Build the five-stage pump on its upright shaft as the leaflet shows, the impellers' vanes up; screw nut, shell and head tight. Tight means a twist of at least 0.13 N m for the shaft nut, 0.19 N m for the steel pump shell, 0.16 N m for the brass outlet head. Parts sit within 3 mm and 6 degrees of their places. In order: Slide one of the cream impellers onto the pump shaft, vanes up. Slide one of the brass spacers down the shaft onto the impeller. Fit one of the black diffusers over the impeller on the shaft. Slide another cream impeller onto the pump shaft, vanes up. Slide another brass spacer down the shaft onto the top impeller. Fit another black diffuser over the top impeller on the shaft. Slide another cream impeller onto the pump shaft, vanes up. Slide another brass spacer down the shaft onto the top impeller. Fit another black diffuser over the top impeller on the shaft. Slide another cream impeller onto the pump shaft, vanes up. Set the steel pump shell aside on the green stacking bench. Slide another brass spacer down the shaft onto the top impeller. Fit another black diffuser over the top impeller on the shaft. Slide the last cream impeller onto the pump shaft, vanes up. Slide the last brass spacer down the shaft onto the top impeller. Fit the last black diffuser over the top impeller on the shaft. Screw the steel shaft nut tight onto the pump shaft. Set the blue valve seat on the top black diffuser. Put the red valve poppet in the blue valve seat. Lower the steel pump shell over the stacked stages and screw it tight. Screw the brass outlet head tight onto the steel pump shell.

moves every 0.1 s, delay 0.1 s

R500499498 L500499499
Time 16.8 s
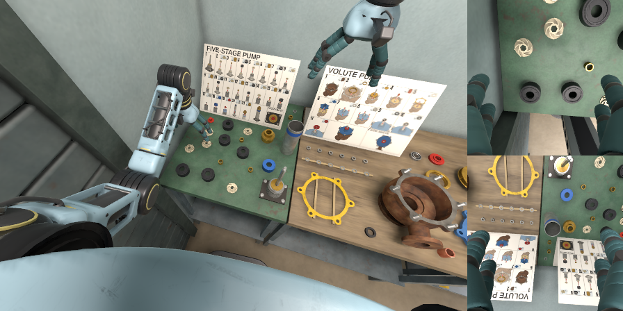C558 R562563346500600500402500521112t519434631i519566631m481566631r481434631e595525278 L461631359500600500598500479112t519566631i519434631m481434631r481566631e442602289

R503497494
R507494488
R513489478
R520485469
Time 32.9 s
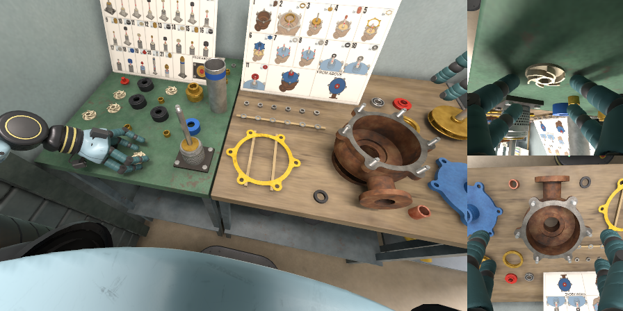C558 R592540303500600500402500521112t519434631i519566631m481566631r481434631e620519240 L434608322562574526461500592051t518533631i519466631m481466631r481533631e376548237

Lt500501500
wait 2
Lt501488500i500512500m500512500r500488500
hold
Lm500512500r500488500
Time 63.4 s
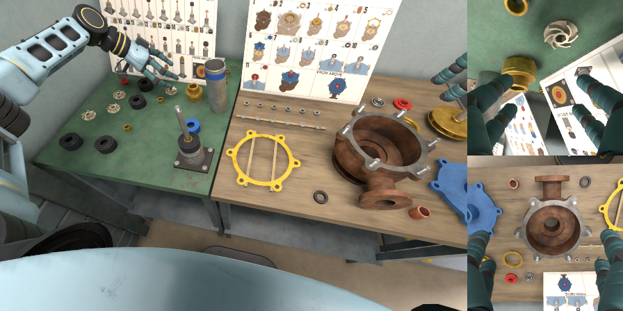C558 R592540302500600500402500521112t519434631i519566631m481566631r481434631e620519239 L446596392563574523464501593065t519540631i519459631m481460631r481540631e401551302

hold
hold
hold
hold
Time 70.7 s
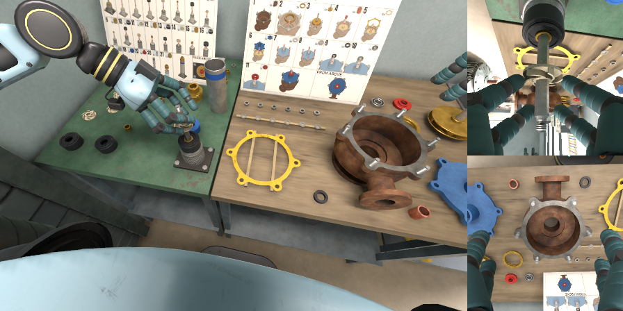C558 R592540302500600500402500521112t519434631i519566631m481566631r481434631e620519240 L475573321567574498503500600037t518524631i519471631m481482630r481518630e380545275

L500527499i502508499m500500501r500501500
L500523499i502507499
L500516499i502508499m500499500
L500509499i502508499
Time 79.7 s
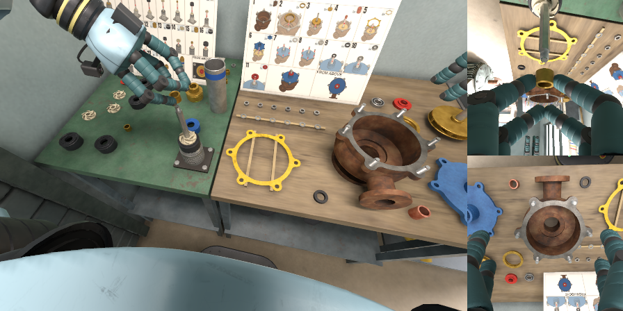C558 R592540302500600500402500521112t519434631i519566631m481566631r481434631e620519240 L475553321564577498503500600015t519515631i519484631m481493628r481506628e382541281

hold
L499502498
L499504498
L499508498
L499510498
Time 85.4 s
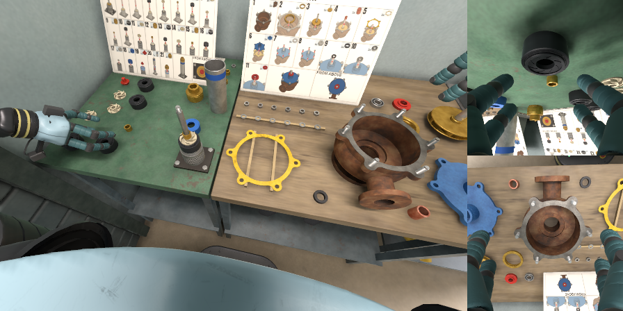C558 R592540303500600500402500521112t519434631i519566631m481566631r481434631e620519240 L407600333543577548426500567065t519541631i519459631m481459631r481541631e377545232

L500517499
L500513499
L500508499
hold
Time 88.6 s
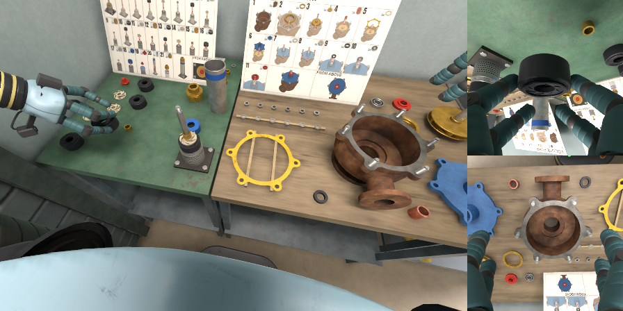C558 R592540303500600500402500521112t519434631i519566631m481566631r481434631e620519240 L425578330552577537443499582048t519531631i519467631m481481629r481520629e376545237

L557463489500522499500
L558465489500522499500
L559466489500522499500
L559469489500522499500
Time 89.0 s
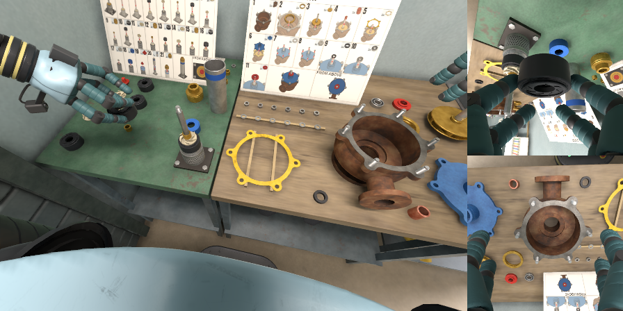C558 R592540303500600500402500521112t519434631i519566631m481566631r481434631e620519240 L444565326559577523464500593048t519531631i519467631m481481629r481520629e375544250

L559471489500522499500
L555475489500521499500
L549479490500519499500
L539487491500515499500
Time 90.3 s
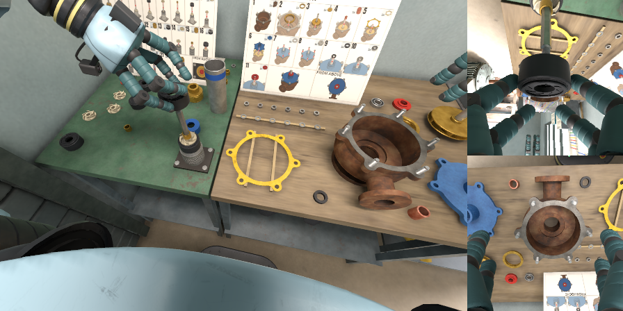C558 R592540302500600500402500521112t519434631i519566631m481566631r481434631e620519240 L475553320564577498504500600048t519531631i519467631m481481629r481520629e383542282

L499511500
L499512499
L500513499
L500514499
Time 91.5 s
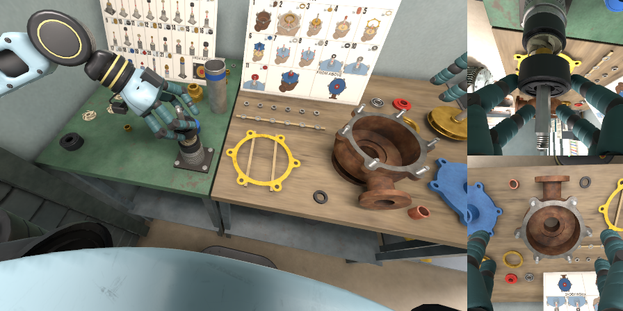C558 R592540302500600500402500521112t519434631i519566631m481566631r481434631e620519240 L475577321564576497504500600048t519531631i519467631m481481629r481520629e380546276

L500521499
L499513499
L500507499
L500503499
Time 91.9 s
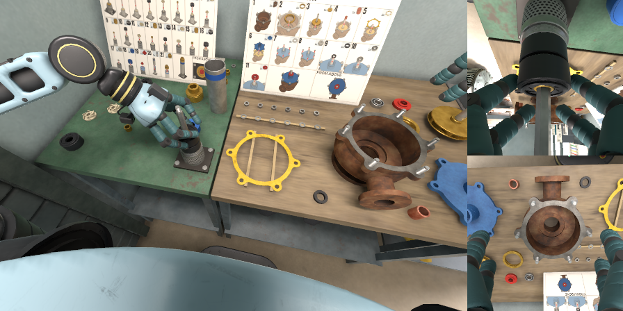C558 R592540302500600500402500521112t519434631i519566631m481566631r481434631e620519240 L475583321564577498504500600048t519531631i519467631m481481629r481520629e380547275

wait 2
Lt500496499i500507499
L500499499t500499500i500499500
L500498499t500502500i500498500m500498500r500502500
L500496499t500504500i500496500m500495500r500505500
L500487499t500511500i500490500m500483501r500517501
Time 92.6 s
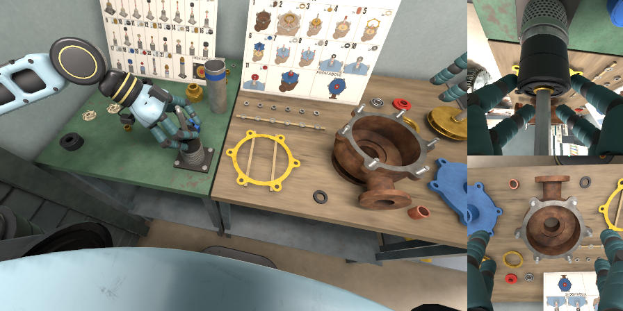C558 R592540302500600500402500521112t519434631i519566631m481566631r481434631e620519240 L475584321564577498504500600051t519532631i519465631m481481629r481520629e380547275

L499476499m500482502r500517502
L497461502500499500500t500504500i500496500m500484502r500514501
L493449505500497500500i500501500r500508501
L486439512500494500500i500503500
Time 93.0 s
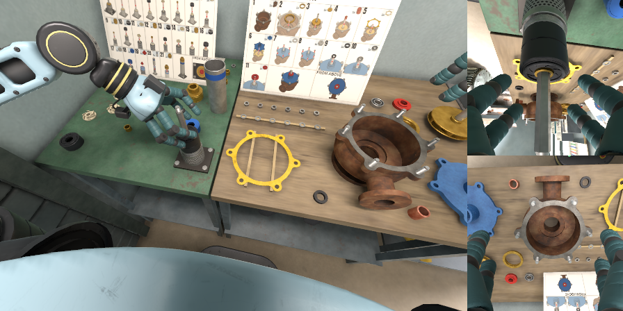C558 R592540302500600500402500521112t519434631i519566631m481566631r481434631e620519240 L474577321564577498503500600069t519542631i519457631m481465631r481536631e380546275

L478435518500491499500
L469437527500487499500
L461442533500484499500m500499500r500501500e503491504
L454451539500481499500e503491503
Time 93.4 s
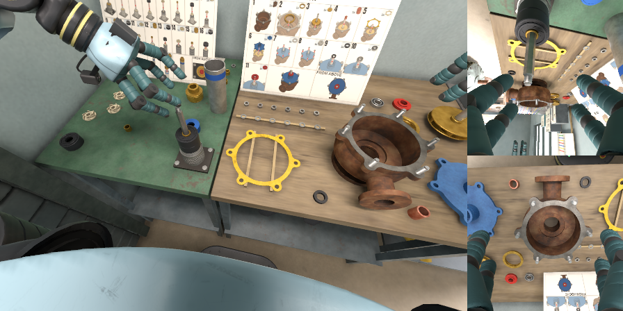C558 R592540302500600500402500521112t519434631i519566631m481566631r481434631e620519240 L468556327564577504494500600065t519540631i519459631m481461631r481539631e381544277

L450460544501479499500
L446470547501477499500
L443478549501475500500
L441487550500474500500
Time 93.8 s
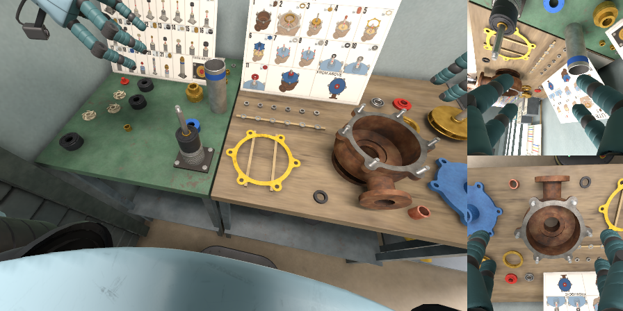C558 R592540302500600500402500521112t519434631i519566631m481566631r481434631e620519240 L454543339563576516475500597064t519540631i519459631m481460631r481540631e381541278

L440494551501474500500
L441501552501474500500
L441507552501474500500
L441514551501474500500
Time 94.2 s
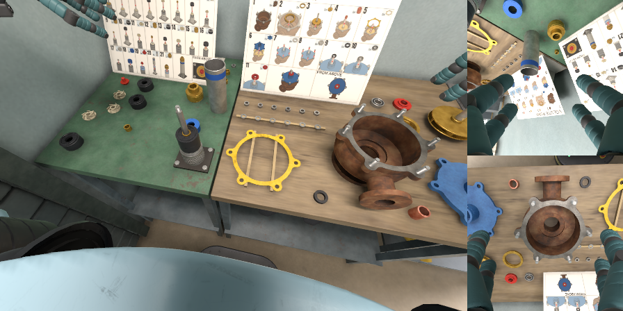C558 R592540302500600500402500521112t519434631i519566631m481566631r481434631e620519240 L433538359556575535446501584064t519540631i519459631m481460631r481540631e382541280

L442521549501475500500
L444530547502475501500
L447538544502477501500e503503506
L453546539501479501500e502505504
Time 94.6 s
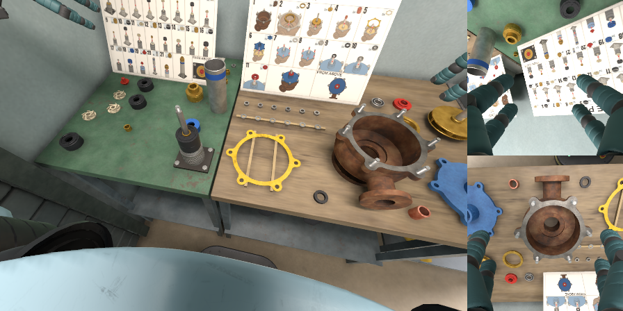C558 R592540302500600500402500521112t519434631i519566631m481566631r481434631e620519240 L413544376545575549425501566064t519540631i519460631m481460631r481540631e384542283

L460554533501482501500e501506502
L471561523501487501500
L481566514501491501500
L490571506501495501500
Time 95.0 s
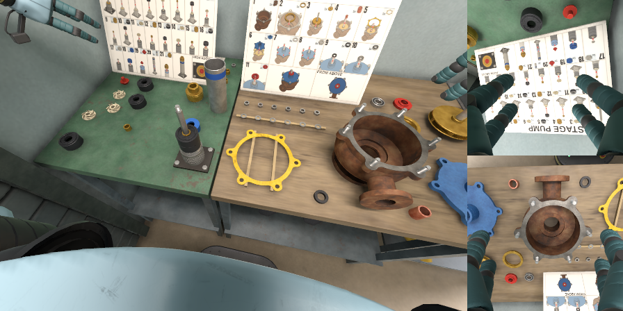C558 R592540302500600500402500521112t519434631i519566631m481566631r481434631e620519240 L401558388535574557414501551064t519540631i519460631m481460631r481540631e384543284

L495574501
L498572499
L499565498
L500551498
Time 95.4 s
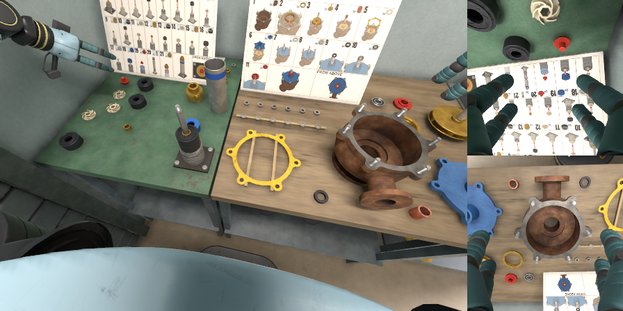C558 R592539302500600500402500521112t519434631i519566631m481566631r481434631e620519240 L397584391531574559411501546064t519540631i519460631m481460631r481540631e383548281

L500538498
L500521498
L500510498
hold
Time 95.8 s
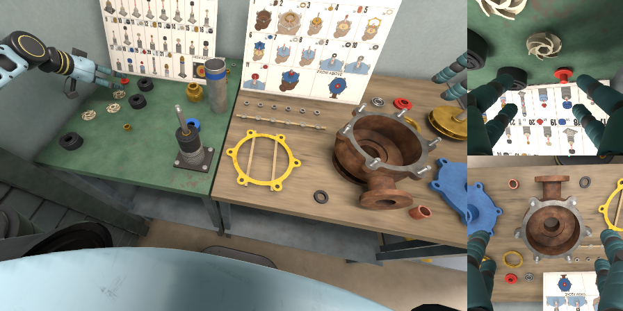C558 R592539302500600500402500521112t519434631i519566631m481566631r481434631e620519240 L397599391531574560411500546064t519540631i519460631m481460631r481540631e383550281

hold
hold
L501504499t500495500i500505500m500505500r500495500
L501509498
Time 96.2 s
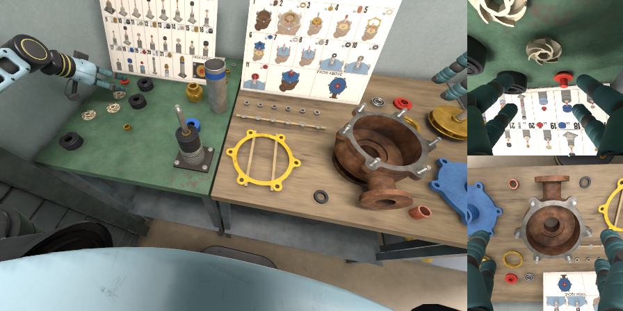C558 R592539302500600500402500521112t519434631i519566631m481566631r481434631e620519240 L397600390531574560411500546064t519540631i519460631m481460631r481540631e383551281

L502515498t500495500
L501519498t500499500
L501518499t500495499i500508499m500508499r500492499
L501515499t500498500i500503500m500503500r500497500
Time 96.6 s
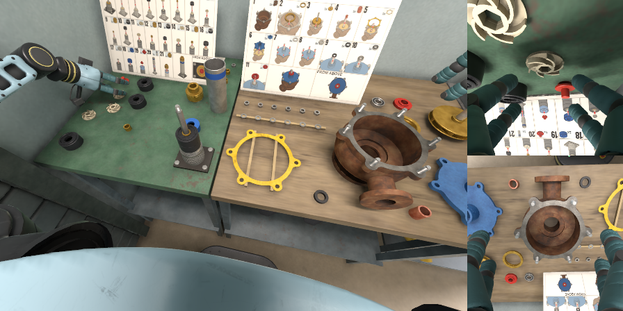C558 R592539302500600500402500521112t519434631i519566631m481566631r481434631e620519240 L397605390531574560411500546055t519535631i519464631m481465631r481535631e383552282

Lt500494499i500508499m500508499r500492499
Lt500501500i500498500m500498500r500503500
Lm500497500r500503500
L500501499t500503501
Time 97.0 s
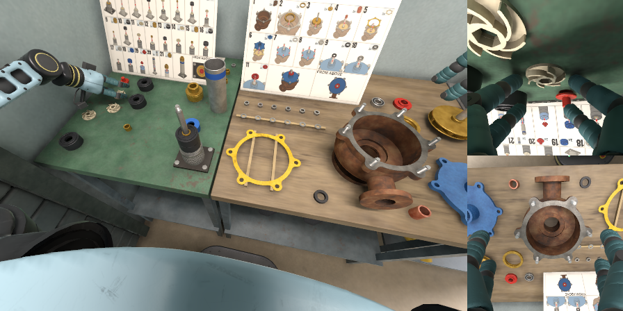C558 R592539302500600500402500521112t519434631i519566631m481566631r481434631e620519240 L397608390531574560411500546046t519532630i519469631m481470631r481531631e383553282

Lt500503501i500496500
Lt500503501i500496501
Lt500489500i500511500m500512500r500488500
hold
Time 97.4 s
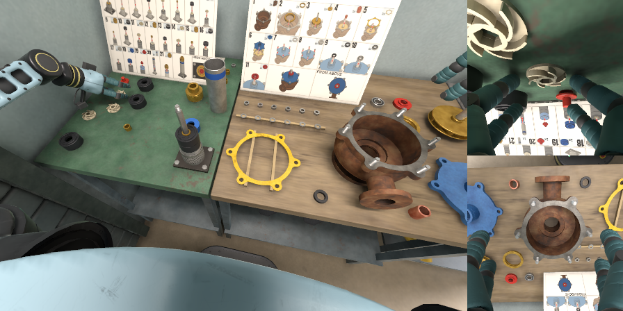C558 R592540302500600500402500521112t519434631i519566631m481566631r481434631e620519240 L397608390531574560411500546051t518533631i519466631m481466631r481533631e383553282

Lt500488500i500512500m500512500r500488500
Lt500499500i500502500m500502500r500498500
Lt500497498i500507498m500504498r500496498
Lt500495498i500511497m500505498r500495498
hold
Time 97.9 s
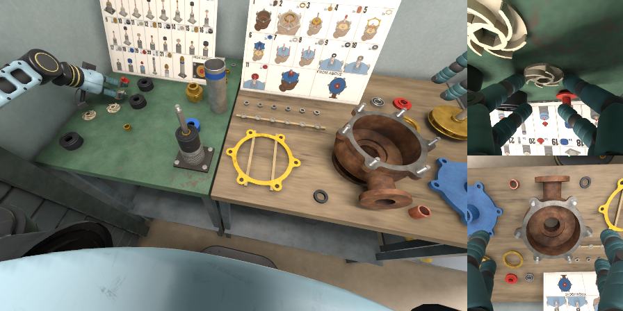C558 R592540302500600500402500521112t519434631i519566631m481566631r481434631e620519240 L397608390531574560411500546038t518526632i519471632m481477631r481523631e383553283

Lt500492499i500512498m500506499r500494499
L499501499i500512498
hold
hold
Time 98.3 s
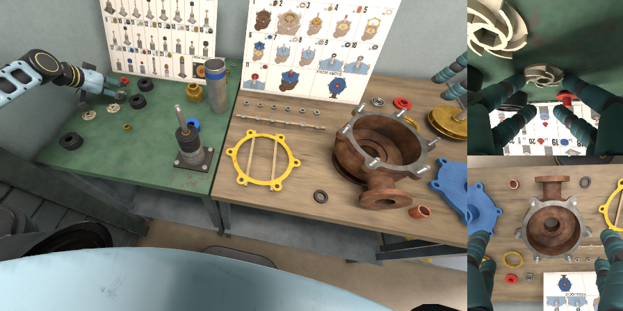C558 R592540302500600500402500521112t519434631i519566631m481566631r481434631e620519240 L397608390531574560411500546037t518525631i519472631m481483629r481517629e383553282

hold
L502494498500501501500
L505485497500503500500
L515475493500508500500t500494499i500511498m500499500r500501500
L526468488500513500500t500496499i500507499m500495501r500505501
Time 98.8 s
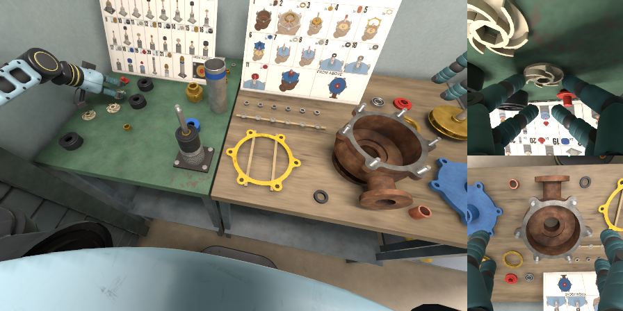C558 R592539302500600500402500521112t519434631i519566631m481566631r481434631e620519240 L398607390531574559412500547037t518525631i519472631m481485629r481515629e383552282

L540462482500519500500t500497499
L549457477500524500500t500496499i500508499m500497501r500503501
L555455472500528500500t500495499i500509498m500500501r500500501
L558455467500529500500t500494499i500510498m500502500r500498500
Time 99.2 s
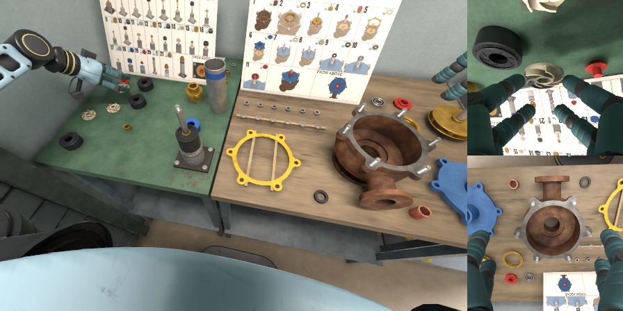C558 R592539302500600500402500521112t519434631i519566631m481566631r481434631e620519240 L409595385541574553422500562038t518526631i519472631m481481630r481519630e382550280

L558456462500529500500t500493499i500511498m500503499r500497499
L557458458500529499500t500492498i500512497m500504498r500496498
L556460454500528499500m500503499
L555463451499527499500e500493501
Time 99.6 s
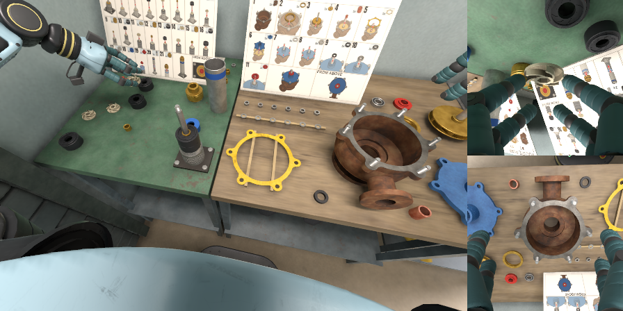C558 R592539302500600500402500521112t519434631i519566631m481566631r481434631e620519240 L428581373555575537445499584037t518525631i519472631m481483629r481517629e381548278

L553464448499526500500t500493498e500493500
L552466445499526500500e502494501
L550468443500525499500e502496502
L549469441500524499500e503497504
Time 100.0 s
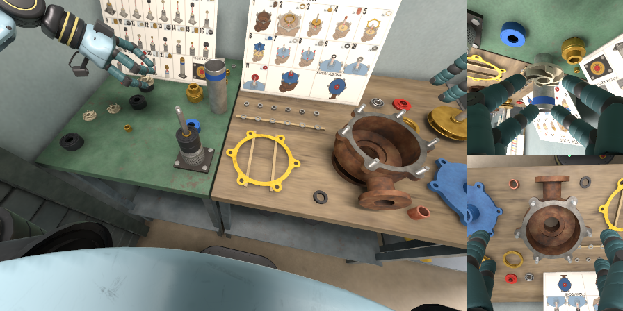C558 R592540302500600500402500521112t519434631i519566631m481566631r481434631e620519240 L444571359563575522468499595037t518525631i519472631m481485629r481515628e381546278

L548470440499523499500e504496506
L547472440499523499500e505495509
L542475443499521500500
L537480449499519500500
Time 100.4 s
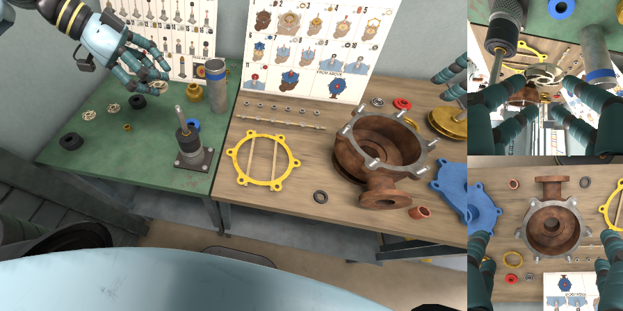C558 R592540302500600500402500521112t519434631i519566631m481566631r481434631e620519240 L461561339566575505494499600037t518525631i519472631m481485629r481515628e381544279

L529486459499515500500
L521491469499511499500
L513495481
hold
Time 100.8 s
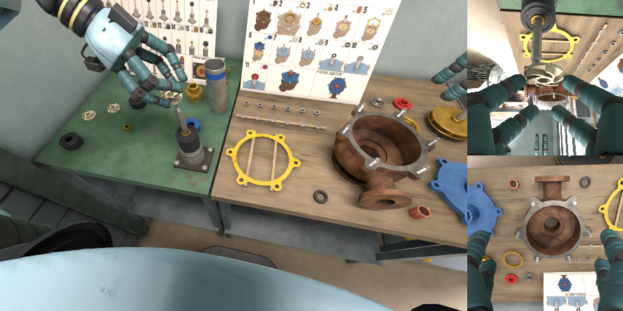C558 R592540302500600500402500521112t519434631i519566631m481566631r481434631e620519240 L473554322565575490515500599037t518525631i519472631m481485629r481515628e383543282

Lt500495499i499509498m500497501r500503501
L500500498500501500500t500497500i499507499m500494502r500506502
L500500499500501500500i499507499m500495501
hold
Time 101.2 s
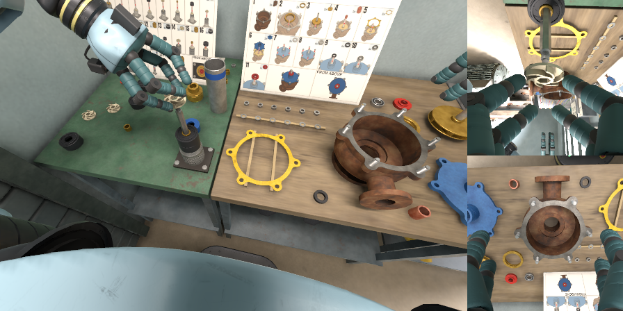C558 R592540302500600500402500521112t519434631i519566631m481566631r481434631e620519240 L475554320566574488518500598037t518526631i519472631m481484629r481516629e384543283

Li499506499
L500500499
L500502500500498500500
L500505500
